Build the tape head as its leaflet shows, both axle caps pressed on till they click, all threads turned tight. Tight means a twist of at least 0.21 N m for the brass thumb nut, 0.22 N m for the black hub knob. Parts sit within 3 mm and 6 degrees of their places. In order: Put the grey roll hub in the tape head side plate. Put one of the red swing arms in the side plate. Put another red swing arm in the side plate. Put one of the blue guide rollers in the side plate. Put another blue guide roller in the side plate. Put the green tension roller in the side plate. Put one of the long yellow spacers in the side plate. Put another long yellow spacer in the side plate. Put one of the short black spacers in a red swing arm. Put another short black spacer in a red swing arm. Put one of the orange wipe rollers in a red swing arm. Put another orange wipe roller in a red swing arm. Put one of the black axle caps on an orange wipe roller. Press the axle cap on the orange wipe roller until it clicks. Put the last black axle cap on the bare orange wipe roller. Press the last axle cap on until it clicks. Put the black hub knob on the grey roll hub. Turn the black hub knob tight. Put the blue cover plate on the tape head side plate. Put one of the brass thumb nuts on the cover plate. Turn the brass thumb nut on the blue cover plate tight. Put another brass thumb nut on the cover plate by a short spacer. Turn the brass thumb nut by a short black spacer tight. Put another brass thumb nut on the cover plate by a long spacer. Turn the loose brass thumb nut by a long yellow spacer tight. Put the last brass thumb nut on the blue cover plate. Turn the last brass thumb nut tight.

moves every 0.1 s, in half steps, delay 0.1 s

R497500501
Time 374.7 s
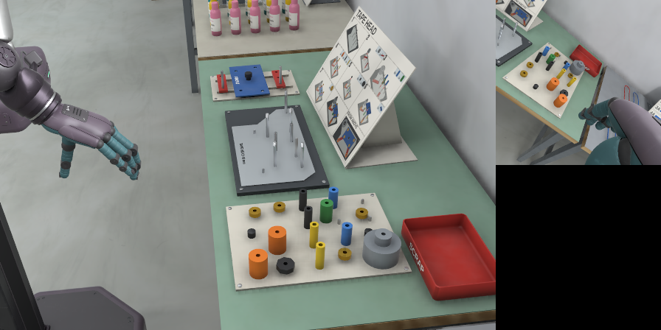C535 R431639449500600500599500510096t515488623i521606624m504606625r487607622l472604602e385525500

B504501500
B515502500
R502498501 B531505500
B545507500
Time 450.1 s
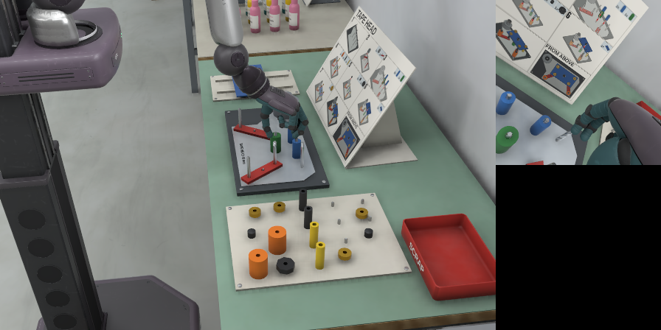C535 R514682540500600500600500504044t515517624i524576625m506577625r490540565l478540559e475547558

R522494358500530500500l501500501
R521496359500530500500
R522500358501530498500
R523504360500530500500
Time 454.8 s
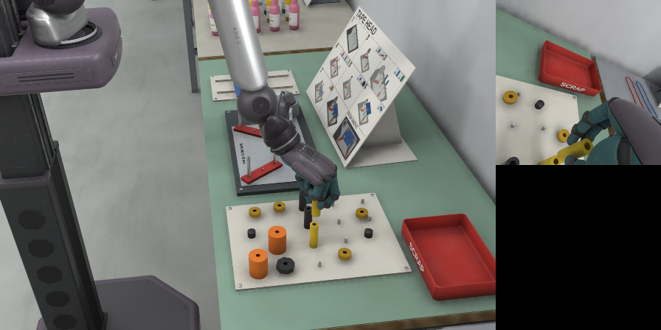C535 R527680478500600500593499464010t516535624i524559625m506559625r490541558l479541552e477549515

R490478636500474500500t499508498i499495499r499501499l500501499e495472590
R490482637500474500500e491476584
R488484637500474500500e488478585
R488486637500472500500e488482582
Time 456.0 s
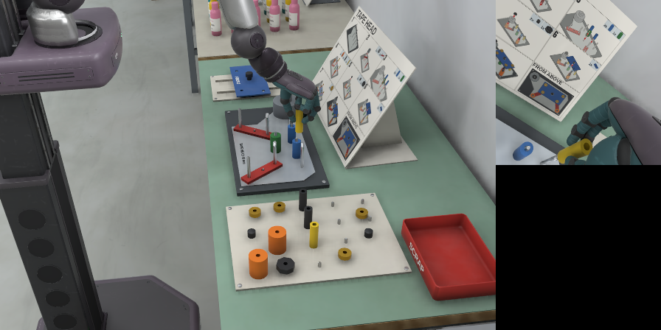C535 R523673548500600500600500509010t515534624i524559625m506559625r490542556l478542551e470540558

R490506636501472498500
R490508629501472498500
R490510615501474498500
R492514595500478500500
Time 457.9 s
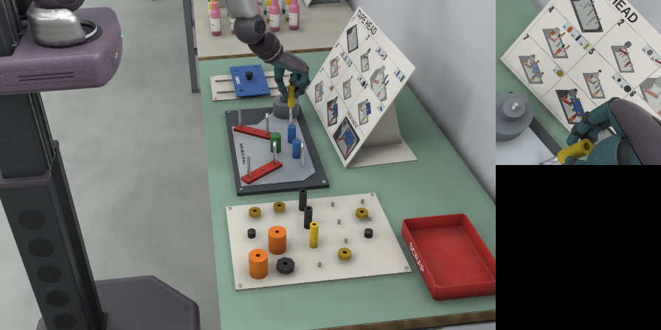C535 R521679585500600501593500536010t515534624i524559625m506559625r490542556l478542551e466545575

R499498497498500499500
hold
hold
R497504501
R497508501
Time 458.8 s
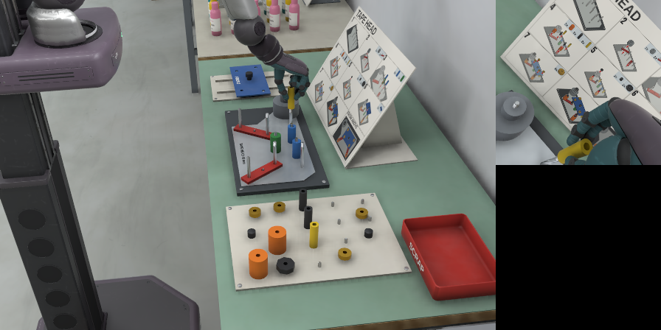C535 R521680586500600500593500536010t515534624i524559625m506559625r490542556l478542551e466547577

R499516497504500502500
R499518497
R499524497
R499530497502500501500
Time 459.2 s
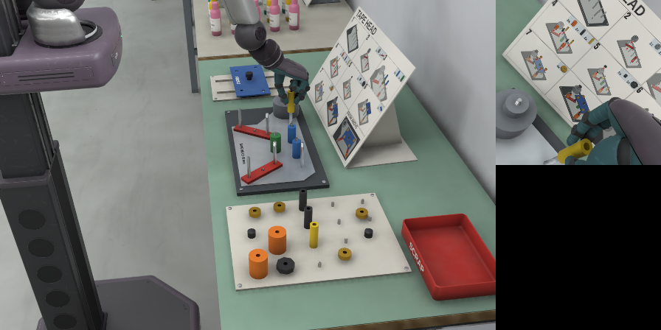C535 R521683586499600501593500536010t515534624i524559625m506559625r490542556l478542551e468549576

R499536497
R499540497
R497542496
R496542498
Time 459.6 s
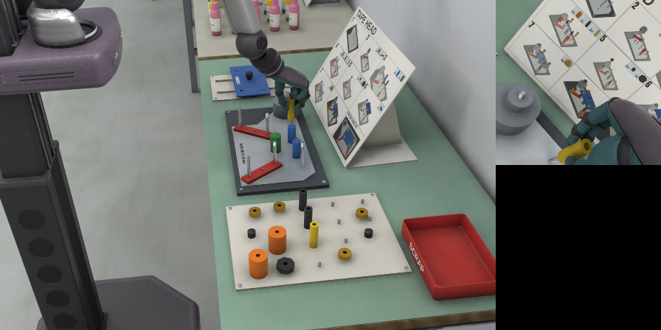C535 R521689585499600502593501536010t515534624i524559625m506559625r490542556l478542551e470554576

R498538499
R498534499e505538516
R499528497
R499520497
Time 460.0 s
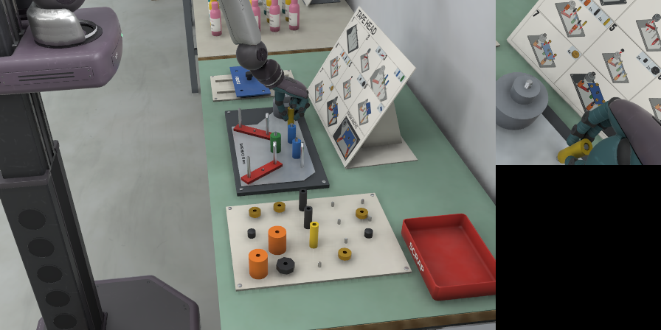C535 R521696585499600502593501536010t515534624i524559625m506559625r490542556l478542551e472561578

R497512496
hold
R498500499t500510497m500497499r500501500
R498500499
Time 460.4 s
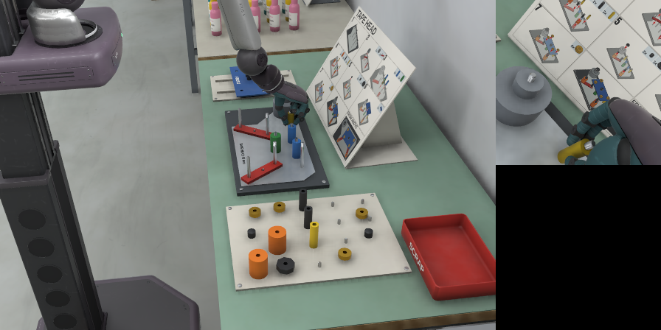C535 R521699585499600502593501536010t515534624i524559625m506559625r490542556l478542551e472564579

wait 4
R498500499
hold
hold
R498498499t500505498i500498499m500498499
R498496499t501500500i500501500m500499500
Rt500498500i500502500m500502500
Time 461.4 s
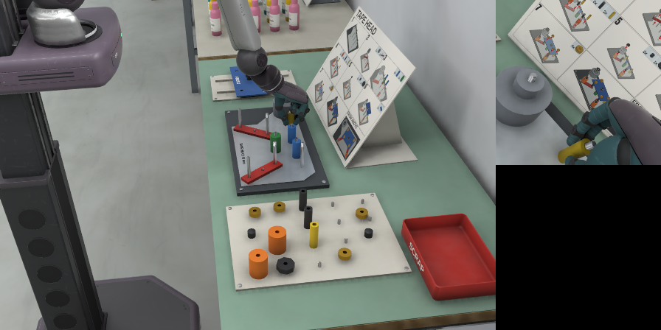C535 R521699586499600502593500536010t515535624i524559625m506560625r490543556l478542551e472564579

R499494497t500496500i500504500m500504500
R499478497t500490500i500511500m500511500r500499502l500499501
R498458495t500485500i500515500m500516500r500500504l501497503
R500436484500506500500m500512500r500499503l500499504
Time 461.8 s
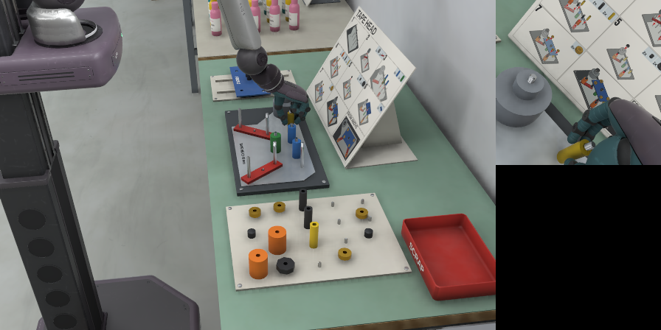C535 R521698586499600502593501536020t515530624i524564625m506565625r490543556l478542551e472563579

R500428462500512500500r500498506l500499503
R503436427500518500500r500498505l501499506
R504454395500524500500r500499505
R505472373500526500500r500500502
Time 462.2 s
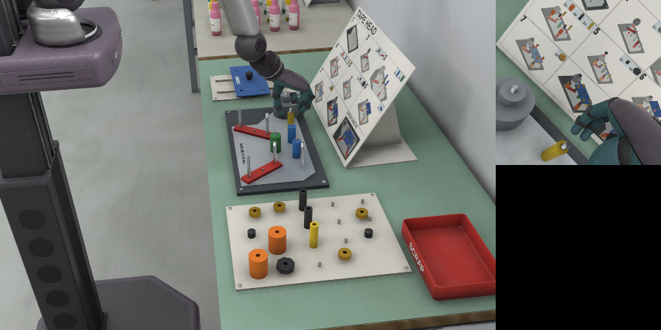C535 R521688581499600502595500531044t515518624i524576625m506577625r490540563l478539556e470553576

R505482364500528500500r500500502
R506488362498528499500e521492443
R505490364497530501500e521496441
R505494364497530501500e521500441
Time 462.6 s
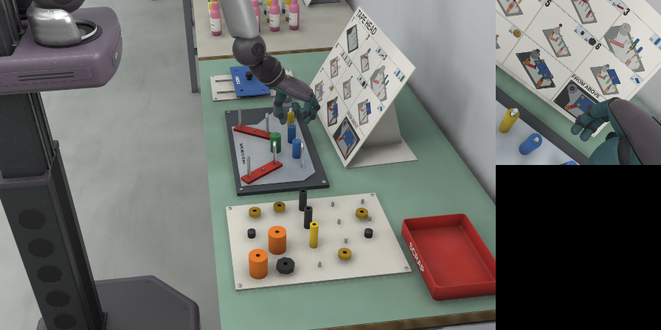C535 R522684559500600502599500516044t515517624i524576625m506577625r490540566l479539559e473549565

R505496364500530500500e523500433
R506498362500528500500e523504428
R505498364500528500500
R506500362498528499500
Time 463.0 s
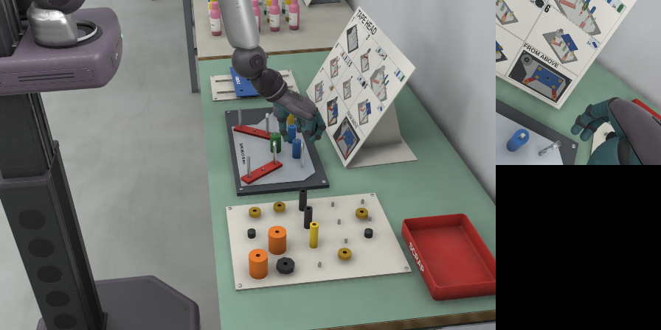C535 R523683536499600501600501498044t515517624i524576625m506577625r490540566l479539559e477549554

R505502364498528499500
R503504363498528499500
R505504364500528500500
R505506364500530500500
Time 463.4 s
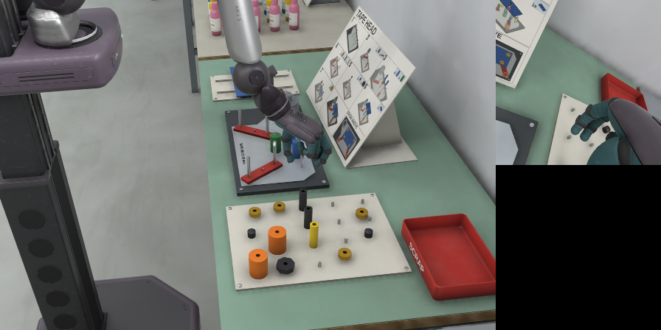C535 R525684514500600501598500482044t515517624i524576625m506577625r490540566l479539559e480550541

R505508364500530500500
R504512370498530499500e507526431
R505514378498528499500e506530438
R503518397498524499500
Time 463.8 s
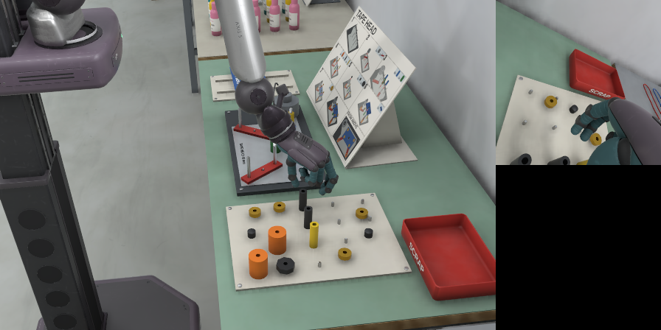C535 R526685491500600501594501465044t515517624i524576625m506577625r490540566l479539559e481553526

R502520420498520499500
R502522451
R500520475
hold
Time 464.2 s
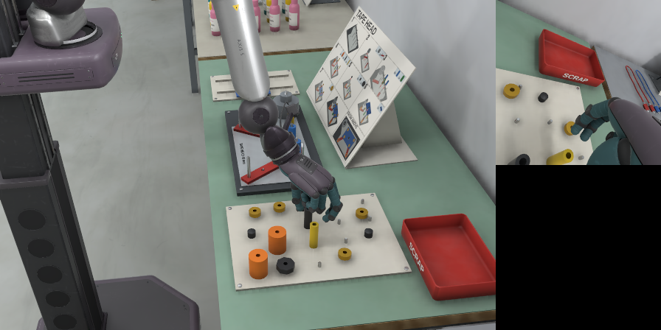C535 R526689476500600500589500454044t515517624i524576625m506577625r490540566l479539559e482558518

hold
hold
hold
hold
hold
